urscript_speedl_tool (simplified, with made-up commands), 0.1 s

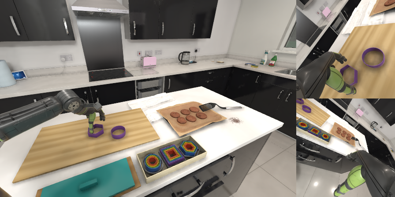R 419 241 154, 0 100 0, -16 0 99, 96, tips 15 -12 123, 21 106 124, 4 106 125, -13 107 122, -28 104 102. L -261 412 508, 0 100 0, -17 0 -99, 86, tips 15 4 125, 24 -97 126, 7 -97 125, -10 -40 66, -22 -39 59. Base. Camera 1439, 0 46 89, 100 0 0

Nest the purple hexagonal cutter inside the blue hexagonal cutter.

right: speedl(in_tool([0.002, 0.003, 0.000, 0.00, 0.00, 0.00]), a=5)
right: rq_move(0)
right: set_thumb([0.000, 0.000, 0.000])
right: set_index([0.000, 0.000, 0.000])
right: set_middle([0.000, 0.000, 0.000])
right: set_ring([0.000, 0.000, 0.000])
right: set_little([0.000, 0.000, 0.000])
left: speedl(in_tool([-0.057, -0.024, 0.051, -0.02, -0.01, -0.03]), a=5)
left: rq_move(28)
left: set_thumb([0.000, 0.000, 0.000])
left: set_index([0.000, 0.000, 0.000])
left: set_middle([0.000, 0.000, 0.000])
left: set_ring([0.000, 0.000, 0.000])
left: set_little([0.000, 0.000, 0.000])
set_base([0.000, 0.000, 0.00])
